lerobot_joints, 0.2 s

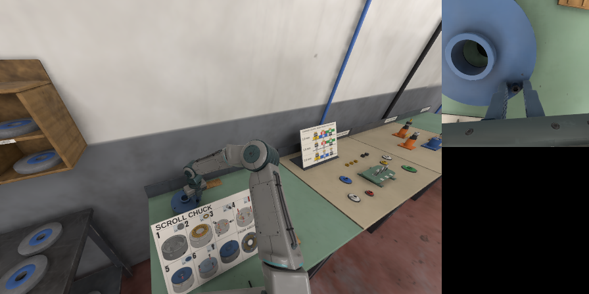R joints 6 53 48 95 -47 54 -153, 558 236 90, 0 0 -100, 54 -84 0, 21. Torso joints 600. Base. Camera 13 144 774, 85 -6 -53, -7 -100 0
{"j1.pos": 6.3, "j2.pos": 53.4, "j3.pos": 48.0, "j4.pos": 94.6, "j5.pos": -47.4, "j6.pos": 54.4, "j7.pos": -153.3, "grip.pos": 19, "t1.pos": 600.2, "forward.pos": 0.0, "left.pos": 0.0, "turn_left.pos": 0.0}

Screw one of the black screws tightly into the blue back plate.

{"j1.pos": 6.2, "j2.pos": 53.4, "j3.pos": 47.8, "j4.pos": 94.5, "j5.pos": -47.3, "j6.pos": 54.4, "j7.pos": -152.9, "grip.pos": 0, "t1.pos": 600.2, "forward.pos": 0.0, "left.pos": 0.0, "turn_left.pos": 0.0}
